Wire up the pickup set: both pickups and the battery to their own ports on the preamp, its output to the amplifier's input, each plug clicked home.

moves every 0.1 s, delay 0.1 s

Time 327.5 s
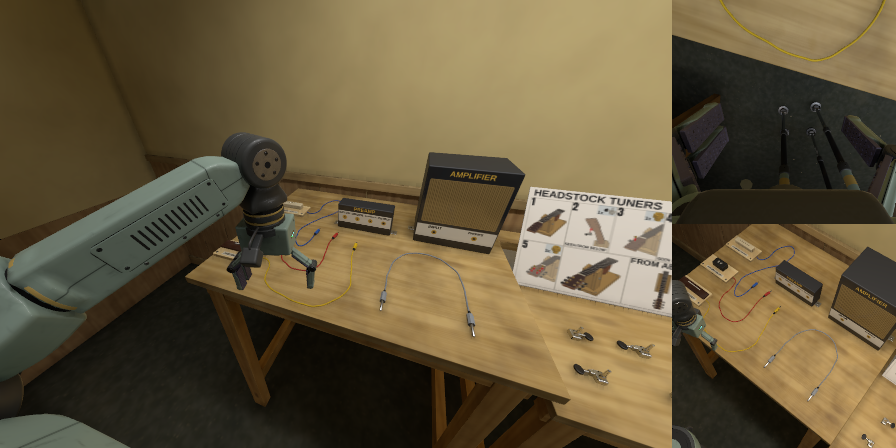C531 R470584330500600500600500493120e417555264

hold
B505501500
B517502500
B532504500
B545506500
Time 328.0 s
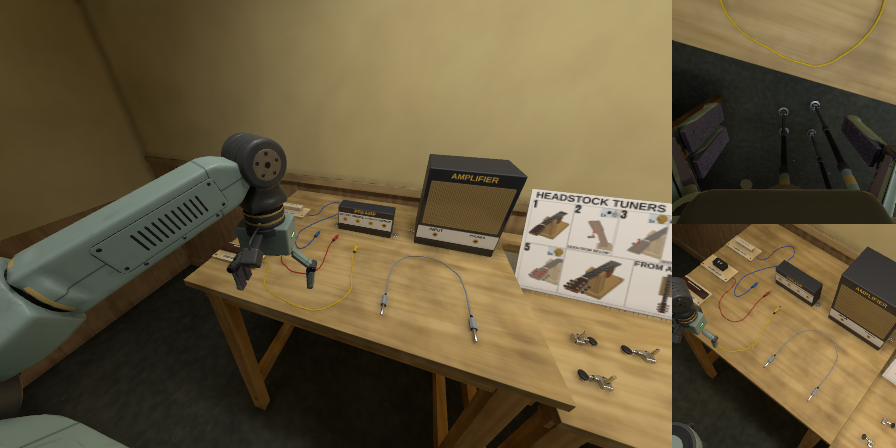C531 R470584330500600500600500493120e417555263

B552508499
B554508499
B549507500
B539506500
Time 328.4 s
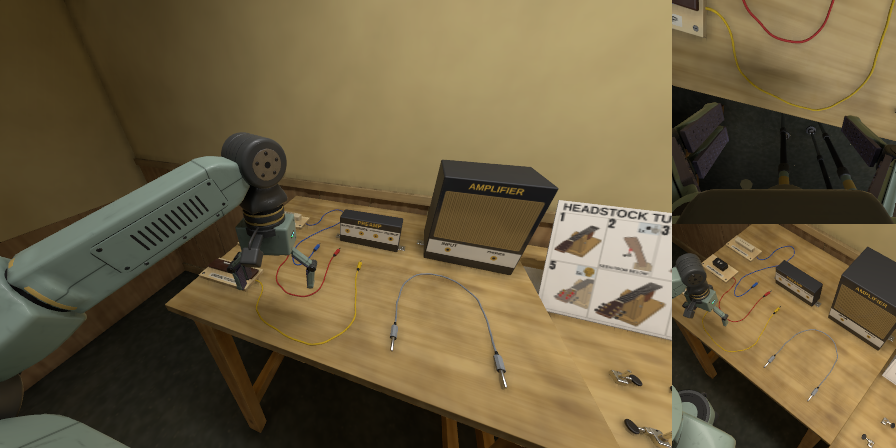C531 R470584330500600500600500493120e417555261

B523503500
hold
hold
hold
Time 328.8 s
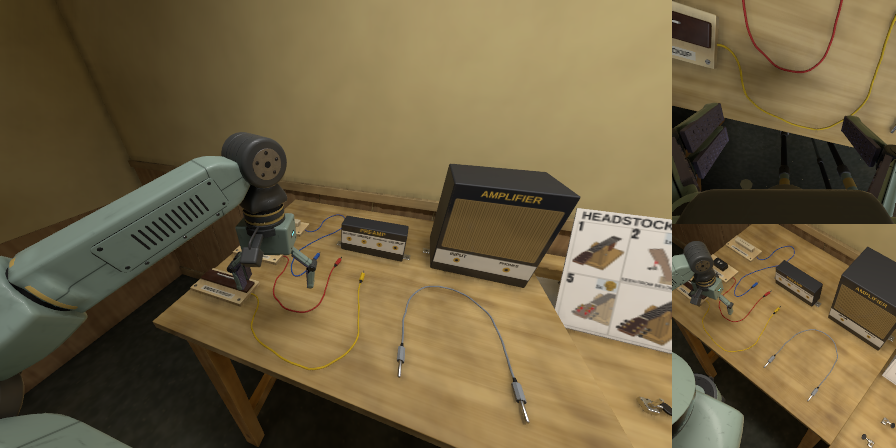C531 R470584330500600500600500493120e417555264

hold
hold
hold
R504501507500502500460e504491502
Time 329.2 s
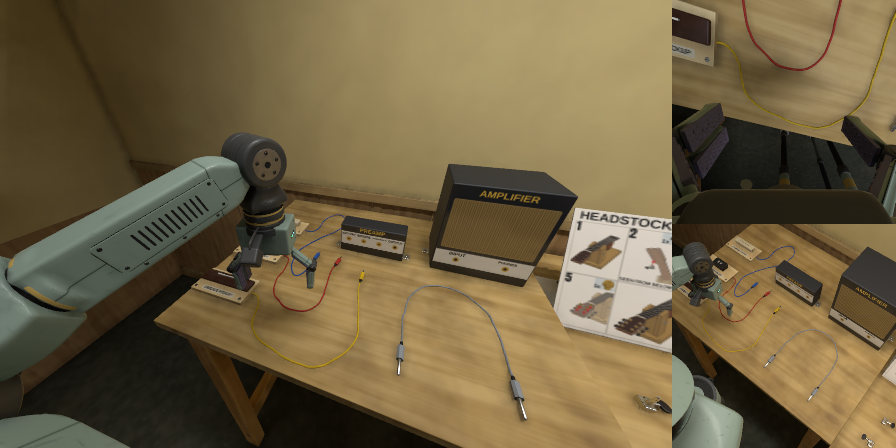C531 R470584330500600500600500493120e417555264

R509502515501504500460e508483506
R516504526501507500460e511487521
R522505536502509500460e513496536
R525507542502511500460e515501542
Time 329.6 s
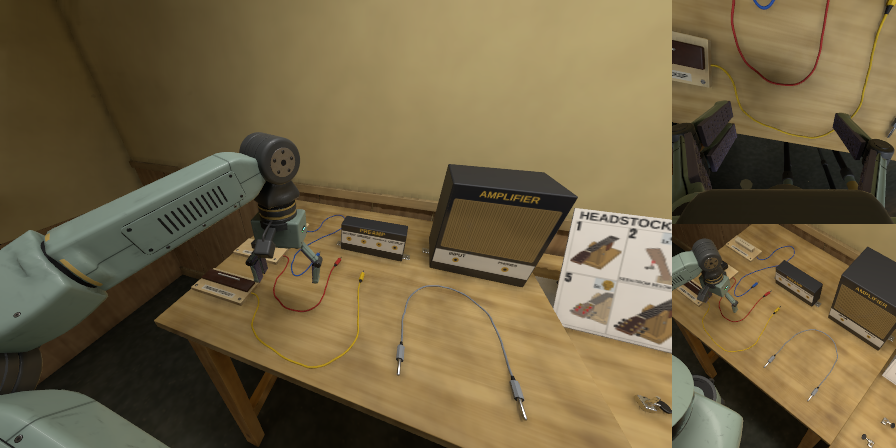C531 R475585338500600501599500485102e420550269

R527507544503512499460e518502543
R527507544503511499460
R527507545503511499460
R527507545503512499460
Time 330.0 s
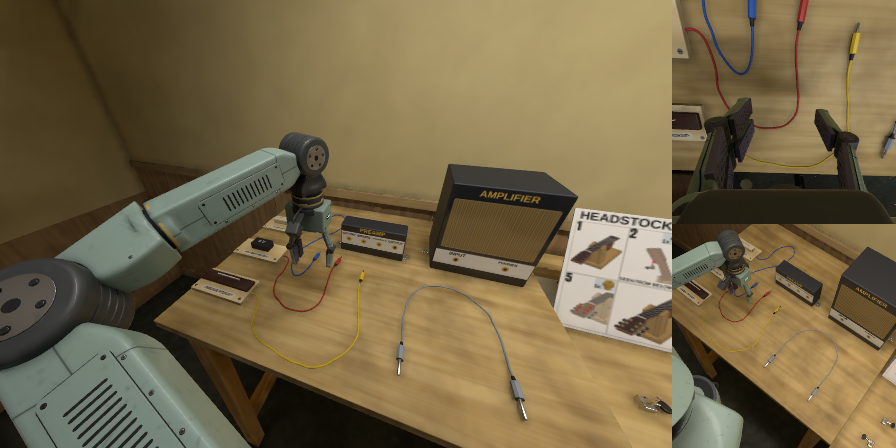C531 R487588357501600503595500468065e428551287

R527509544503512499467
R522518536502509500500
R515526525502506500500
R508526514502504499500
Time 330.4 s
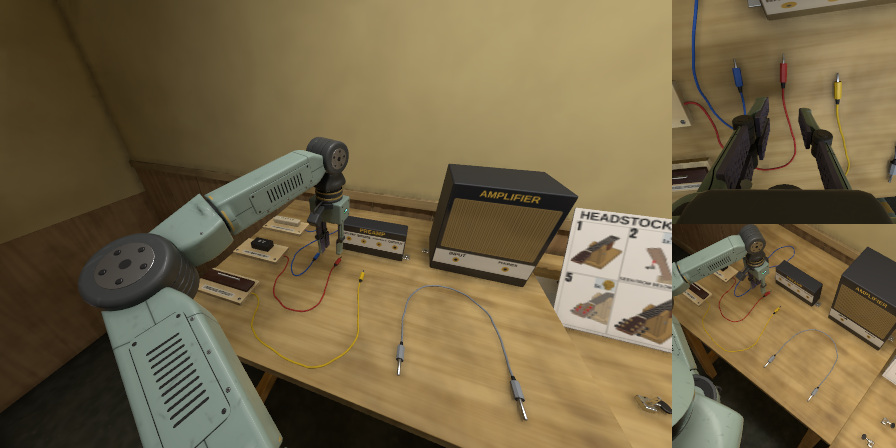C531 R497594374503600505589500454029e438554303

R503521505
R500512501501500500500
hold
hold
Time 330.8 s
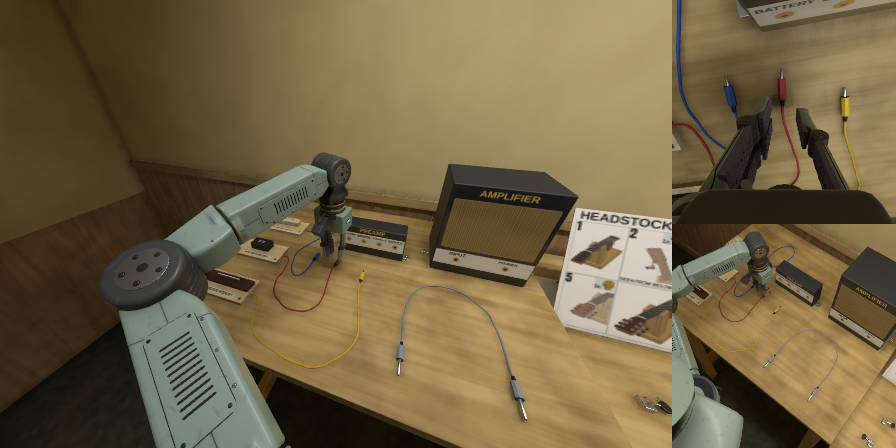C531 R498602376503600506588500452027e438559306

hold
R501505502500499500500
R502511504500498500500
R502517505500498500500
R502519505500498500492
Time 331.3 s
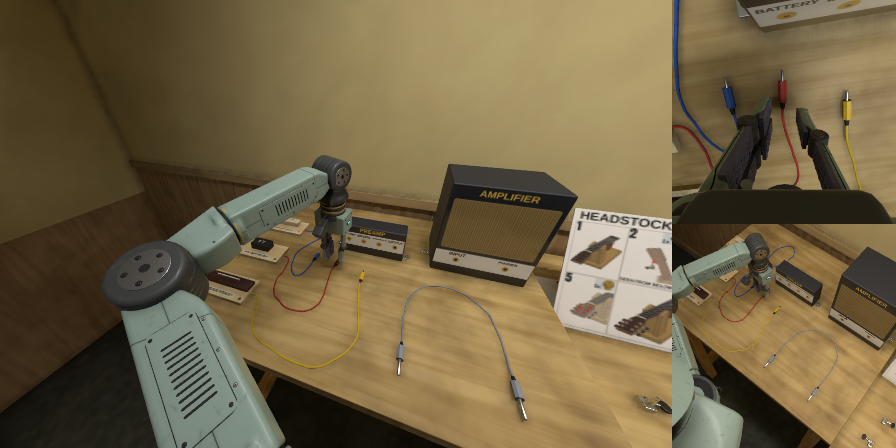C531 R499604377503600506589500453028e438560307

R501517503
R500512502
R500506501
R500502500
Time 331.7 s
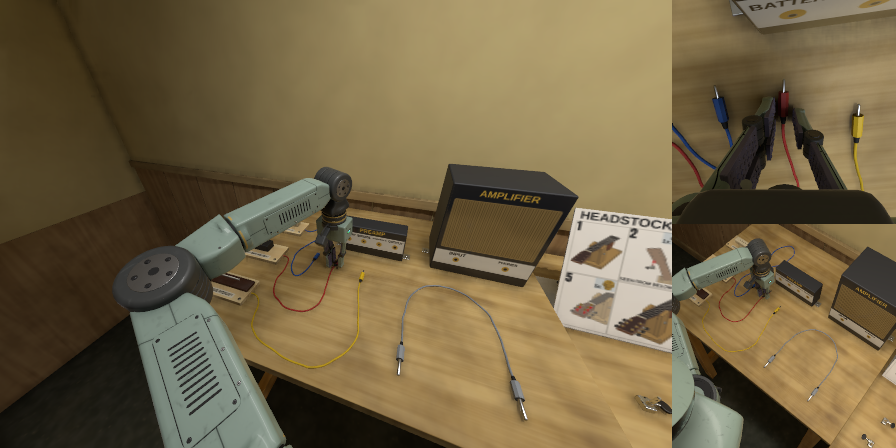C531 R499611379503600506589500455019e438563308

hold
R500500499500500500480
hold
R500500500
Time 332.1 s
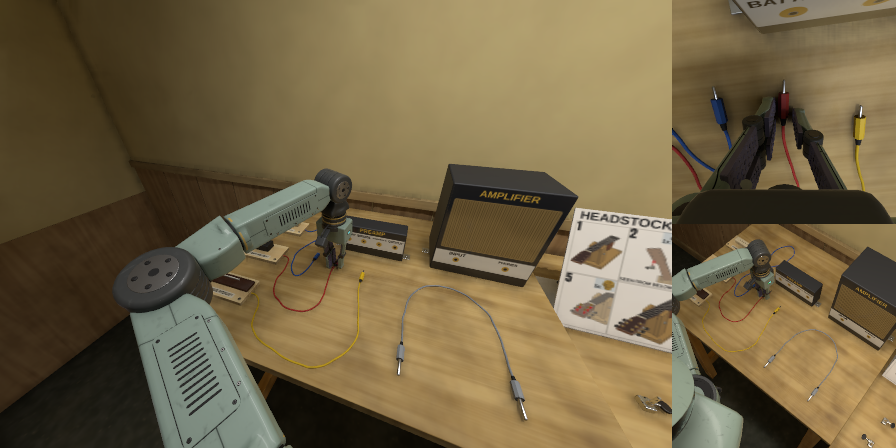C531 R499611378503600506589500455017e438563308

hold
hold
hold
hold
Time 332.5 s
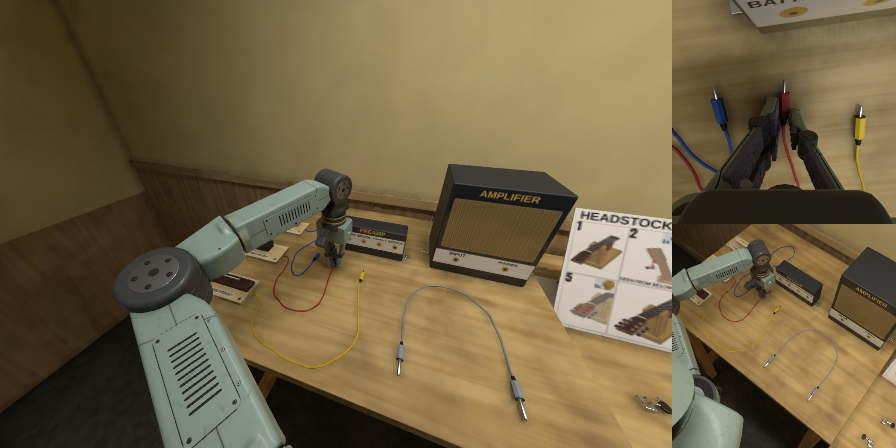C531 R499611379503600506589500455010e438563308

hold
R500494500
R500487500
R502477502500499500500
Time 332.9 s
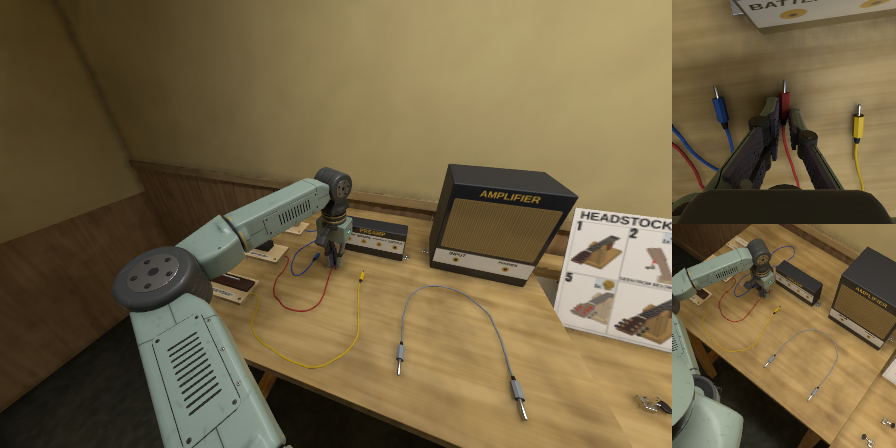C531 R499610378503600506589500455010e438563308

R505472505500497500500
R511479509500492500500
R516491514500489500500
R514498515500492500500
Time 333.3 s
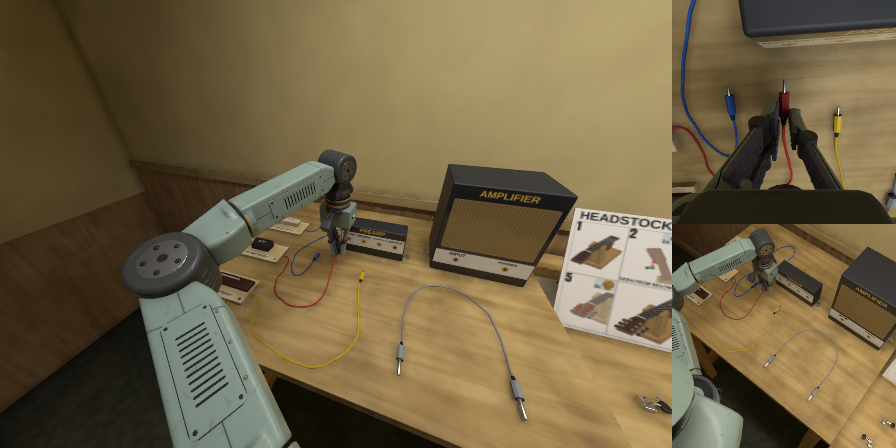C531 R503600382503600506593500463010e443558310

R508500512501496500500
R503500506
hold
hold
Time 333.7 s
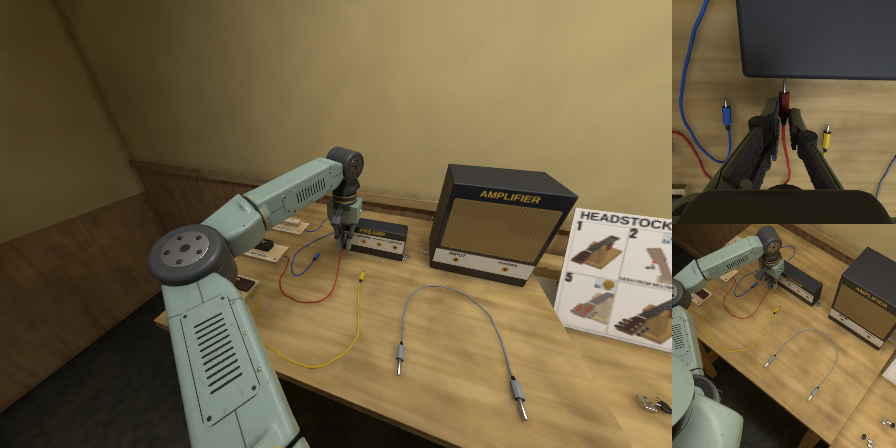C531 R506600386502600507595500468010e448557314

hold
R500500501
R501500502
R502500504
R502500505
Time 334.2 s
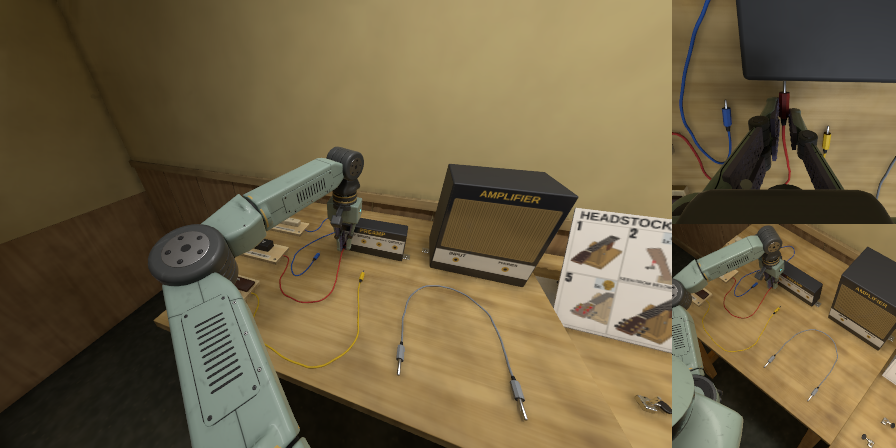C531 R506600386502600507595500468010e448557314

R502500505
R501500505
R502500505
R502500506
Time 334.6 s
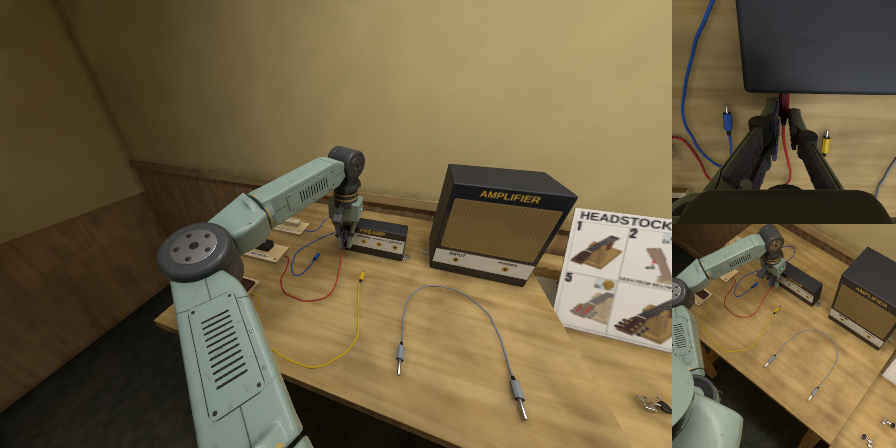C531 R507600388502600506595500468010e450558315

R503500507
R503500507
R503500508
R503500509
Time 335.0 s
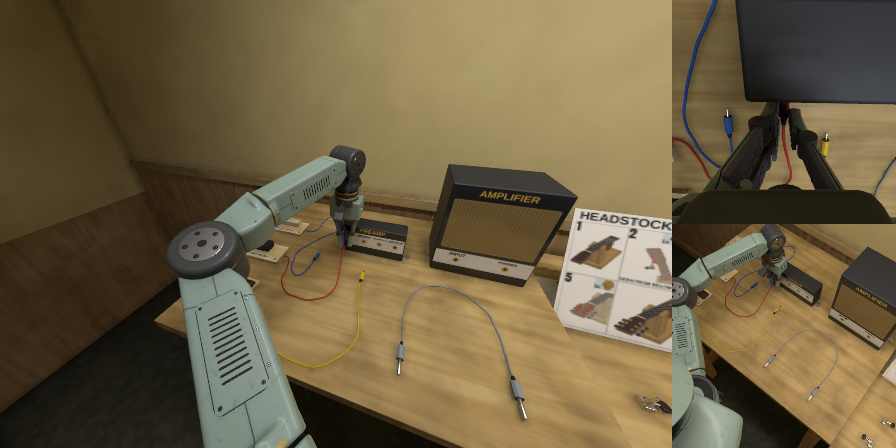C531 R507600390502600505595500468010e452558317

R503500508
hold
hold
hold
R501500502
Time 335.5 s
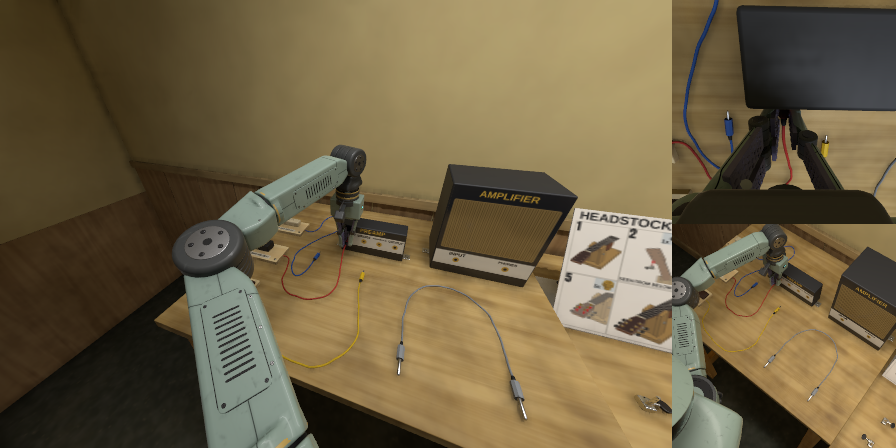C531 R508600391501600505595500468010e453558318

R500500499
R500500498
hold
hold
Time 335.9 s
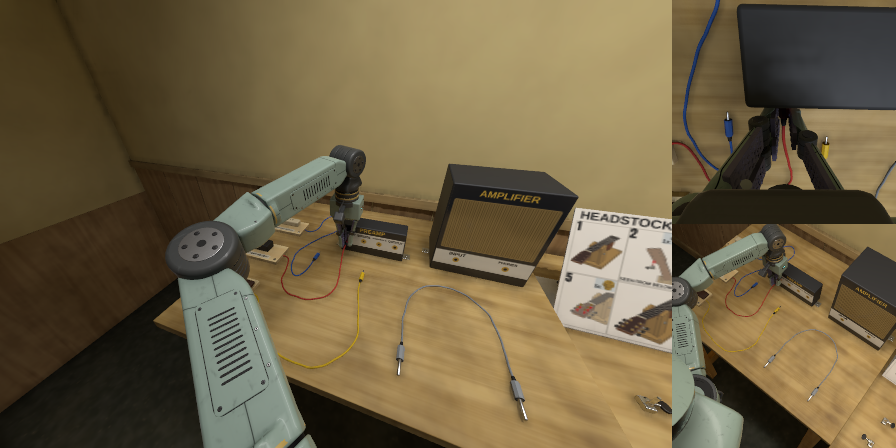C531 R507600390502600507595500468010e452558316

R500499499500501500510
R500499500500501500508
hold
hold
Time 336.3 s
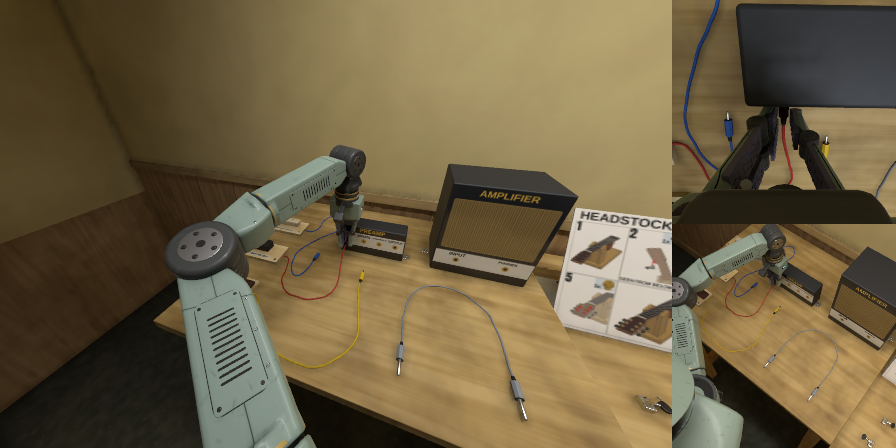C531 R508600390502600507595500467016e451558316

hold
hold
hold
R500492497499500500510
R500484492
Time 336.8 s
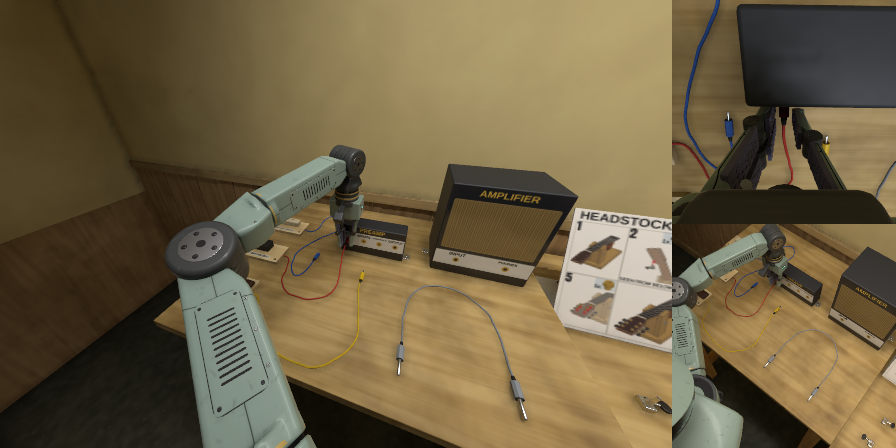C531 R507600390502600507595500467018e451558316

R505481479
R510486466
R515492456500499500500e485488483
R517499454
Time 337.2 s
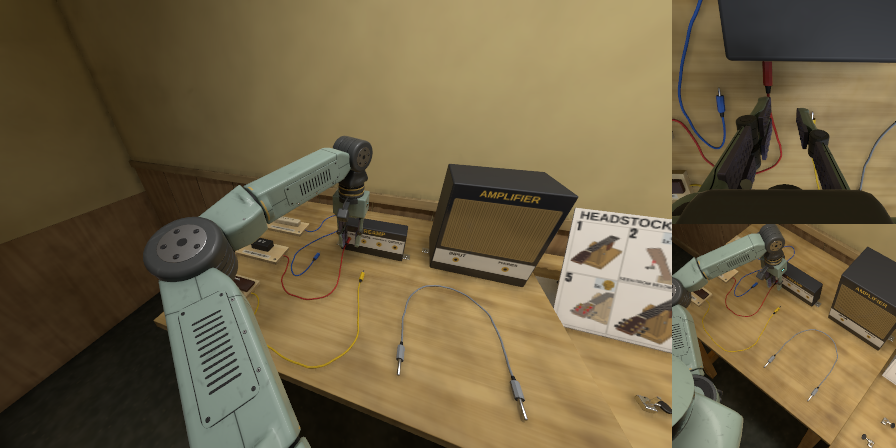C531 R510593379502600507595500468028e449554313

R515512459
R511522469
R507525482
R503522493
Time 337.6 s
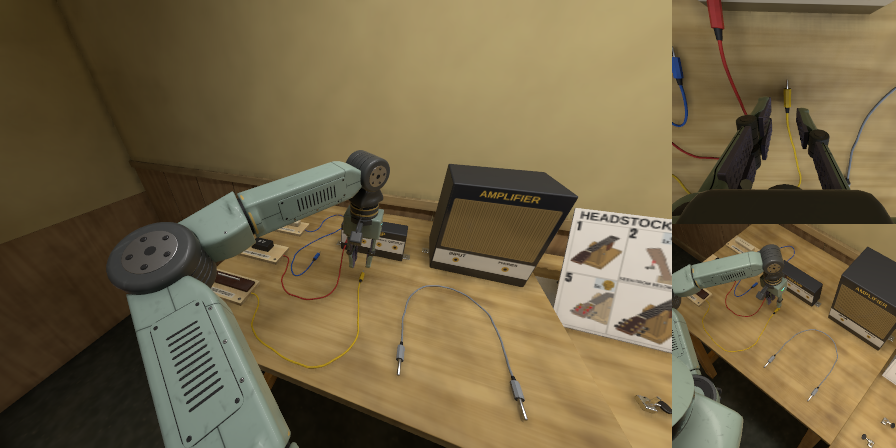C531 R516599363502600507595501468028e443553307

R501512499
R500504500
hold
hold
R500508500500498500500
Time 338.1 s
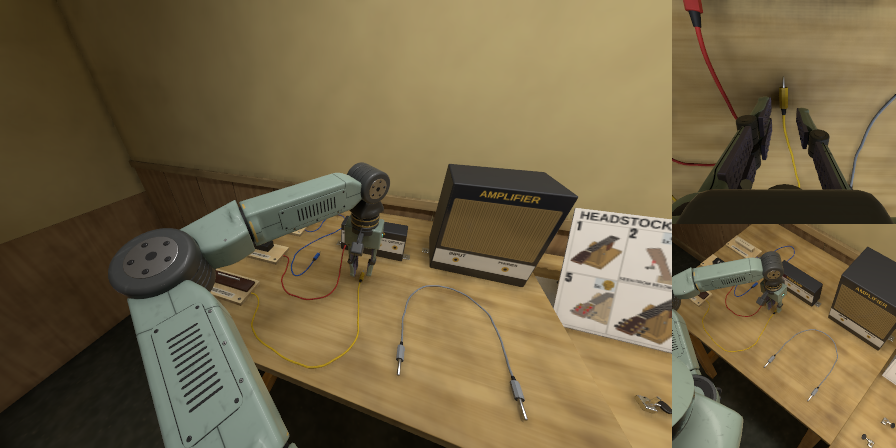C531 R517603363502600506595500468028e442555308

R500516500500497500492
R500519500500498500500
R500516500
R499510500
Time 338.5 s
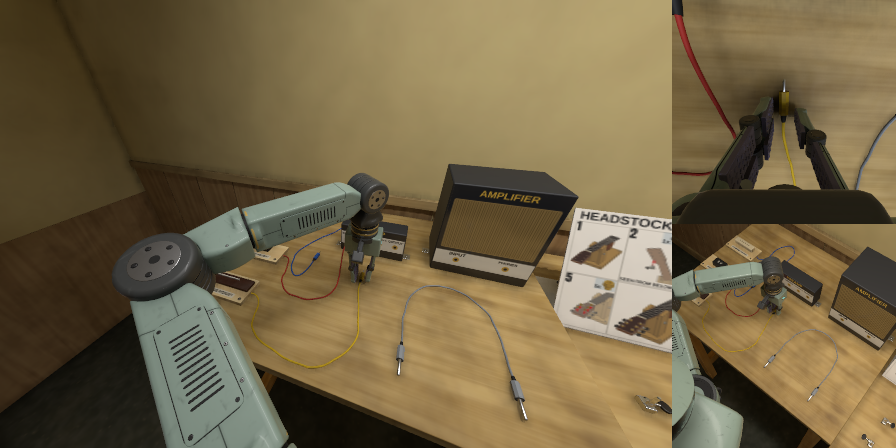C531 R517610363502600507596500471021e441557308

hold
hold
R500500500500499500480
hold
hold
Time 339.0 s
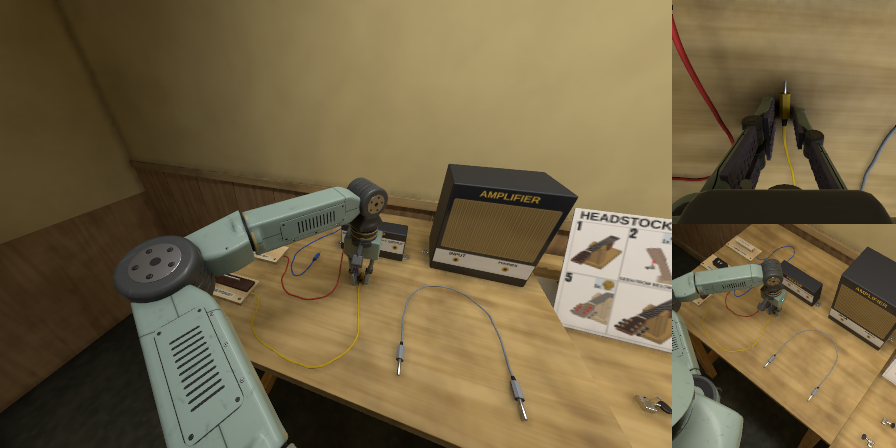C531 R516612363502600507596500472020e441559308

hold
hold
hold
hold
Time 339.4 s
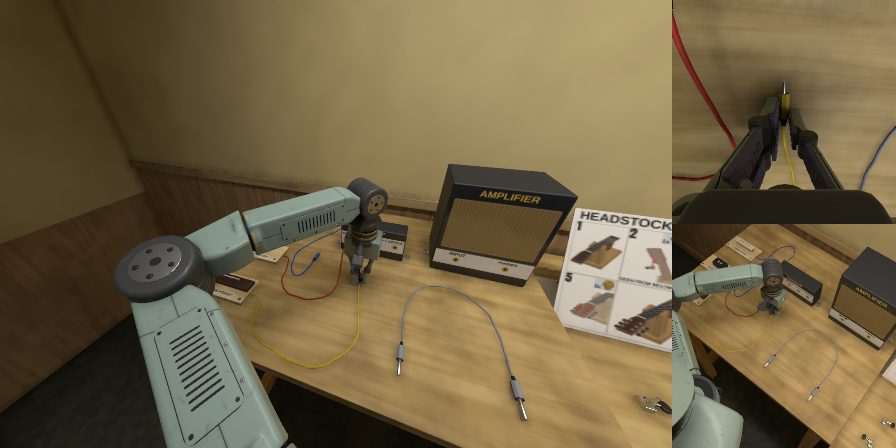C531 R516612363502600507596500472010e441559308

hold
R500490500
R500480503
R500475513500501500500
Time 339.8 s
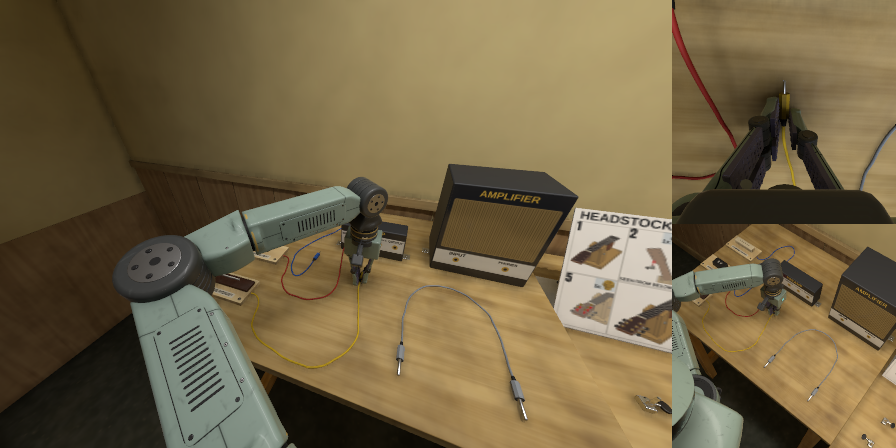C531 R516610362502600507596500472010e441558308

R500476524500502500500
R500484533500502500500
R500494536501502500500
R501500531501502500500
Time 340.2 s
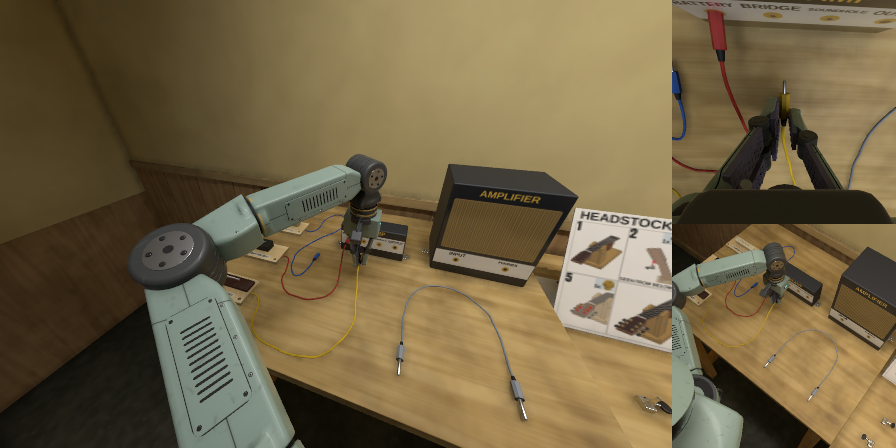C531 R516601372502600506595500470010e446555311

R503501522
R502501512
hold
hold
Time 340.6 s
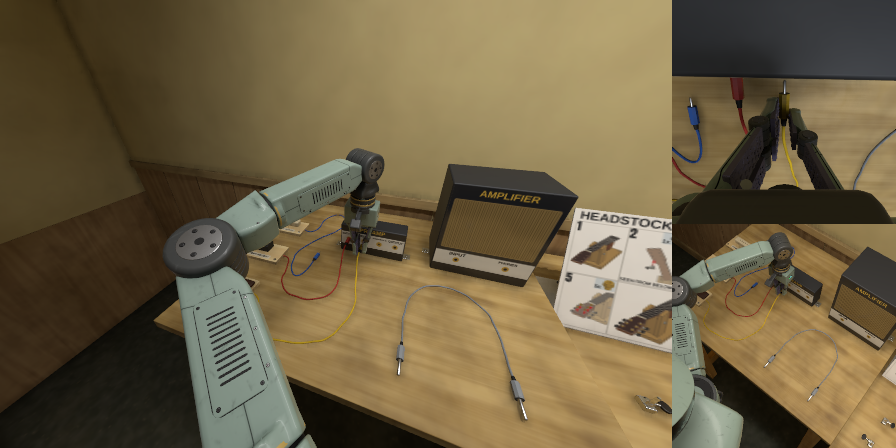C531 R517601382502600506595500468010e452556316

hold
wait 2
R500499500
R501499502
R502499503
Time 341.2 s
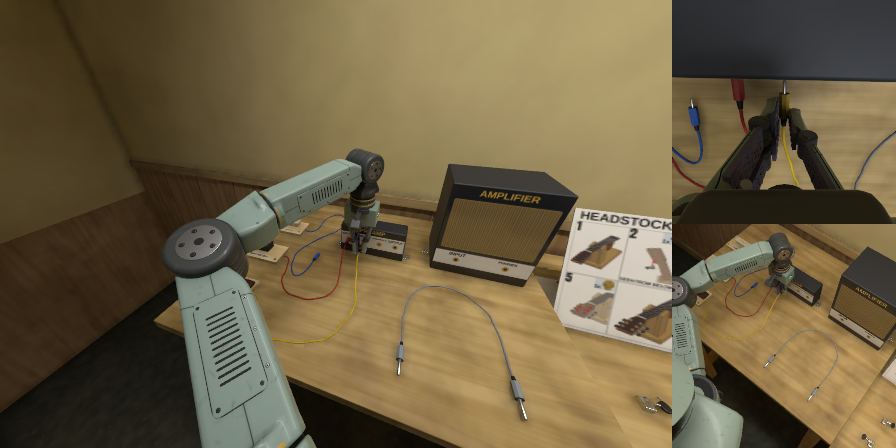C531 R517601382503600507595500468010e452556316

R502500504
R502500505
R502500506
R502500506
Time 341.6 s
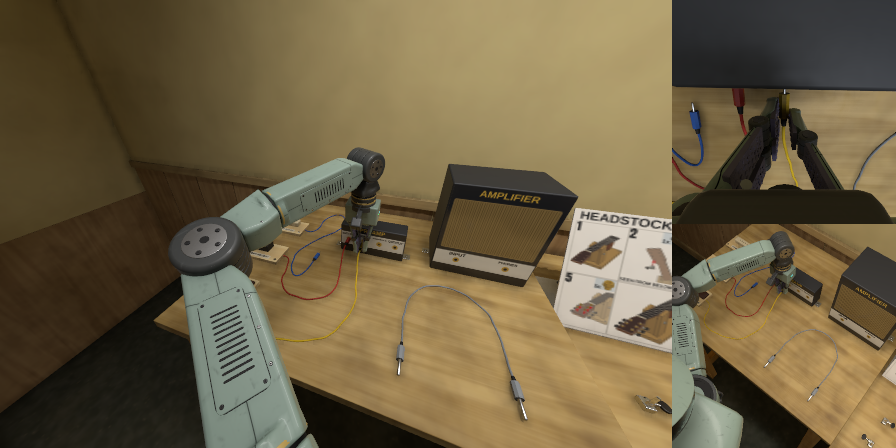C531 R518600383502600506595500468010e453556317

R502500506
R503500507
R503500507
R503500508
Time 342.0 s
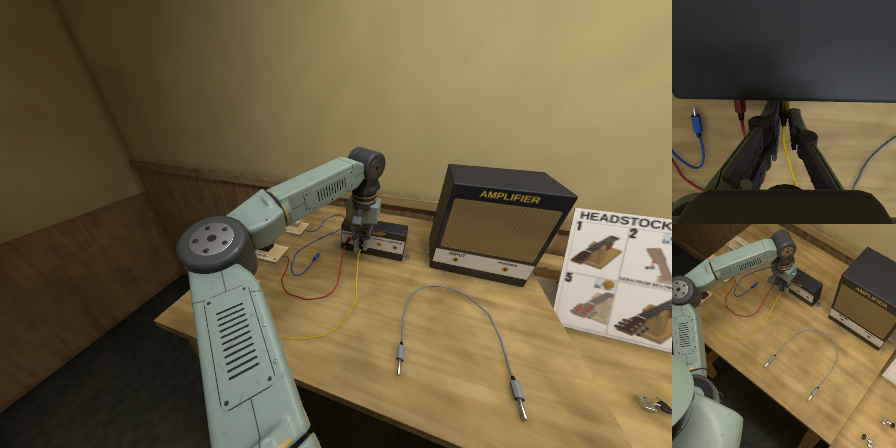C531 R519600385502600506595500468010e455556318

R503500509
R503500508
hold
hold
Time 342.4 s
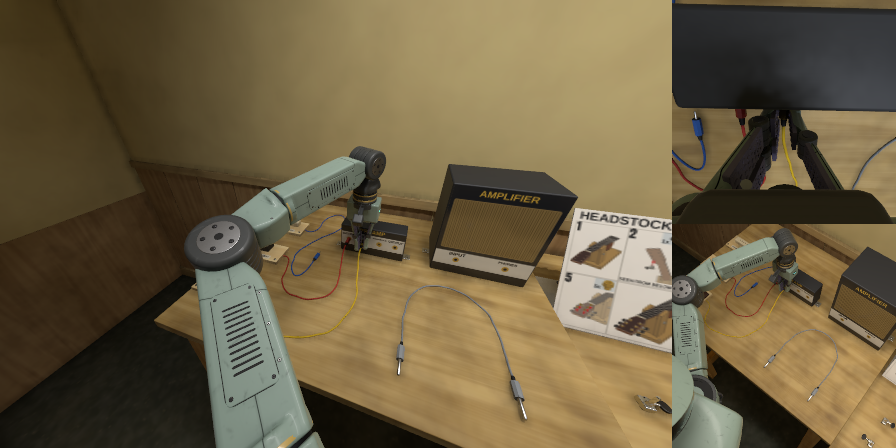C531 R519601387502600505595500468010e457557320

R501500502
R500500499
R500500498
hold
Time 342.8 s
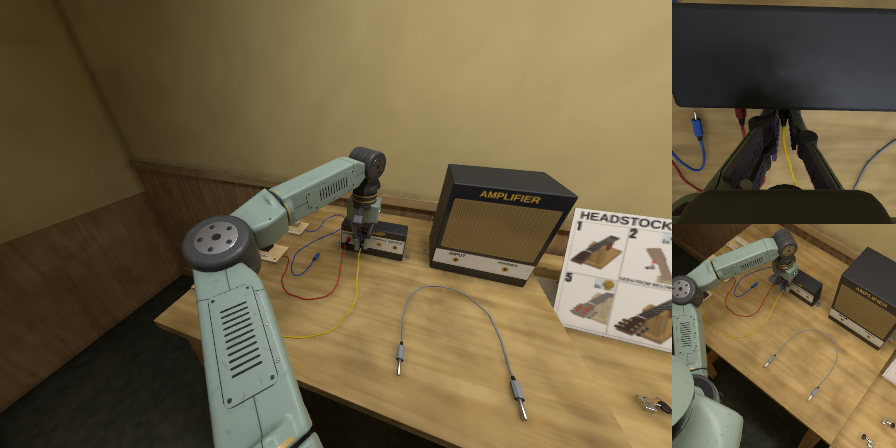C531 R519601386502600506595500468010e456556319

R500499499
hold
R500499499500501500510
R500499499500501500508
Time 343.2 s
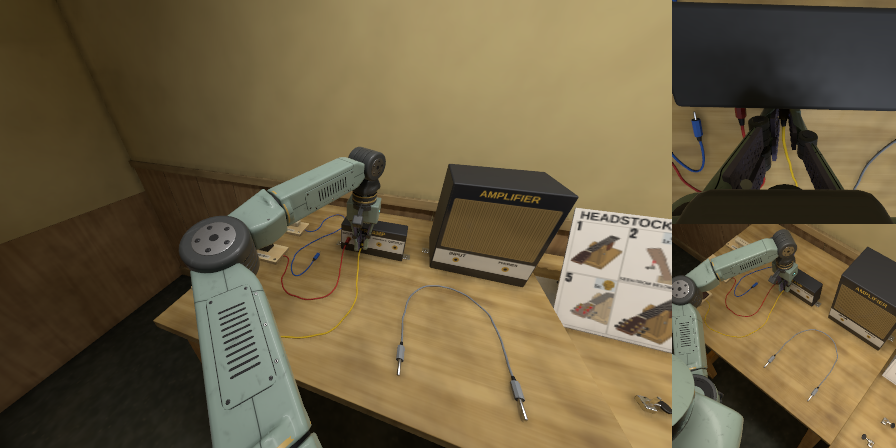C531 R519601386502600507595500468010e455556318

R500499500
hold
hold
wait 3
R499493498500500500510
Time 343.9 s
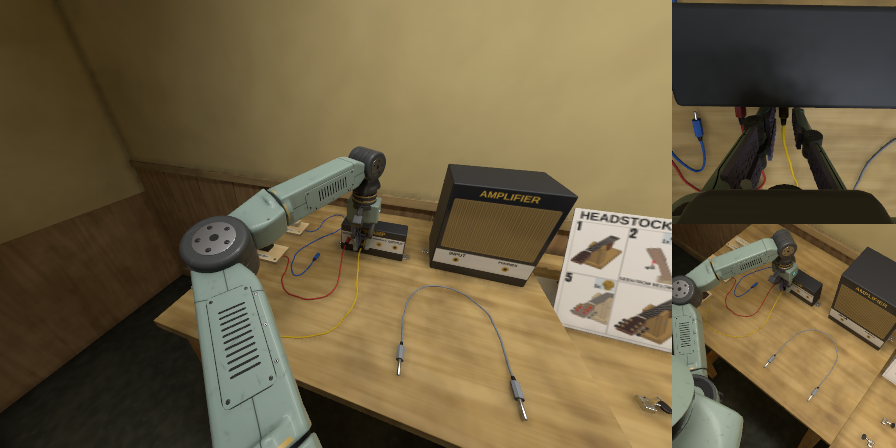C531 R519600386502600507595500468018e455556319

R496485496
R483482496
R469484496499501500500
R457490498499502500500
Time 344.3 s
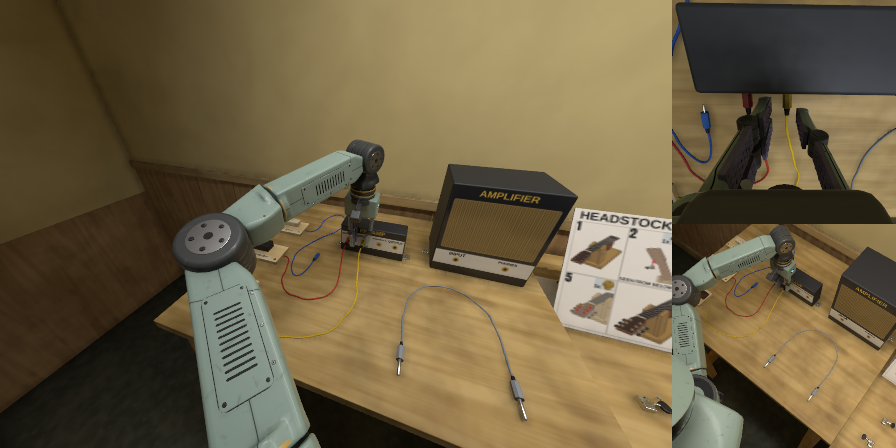C531 R516595385502600507595500468028e454554317

R452497500500502500500
R451501501500502500500e477500481
R453503501e479502482
R460512500500501501500
